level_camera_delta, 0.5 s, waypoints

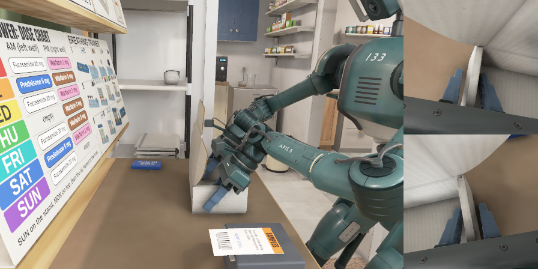R 16 351 910, -60 80 -5, -7 1 100, 28. L 27 350 704, -61 79 -5, -7 1 100, 28. Base. Camera 387, 1 24 97, 100 -3 0

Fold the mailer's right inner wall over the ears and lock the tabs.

R522457501500500495500 L522457503501500495500 B500500500
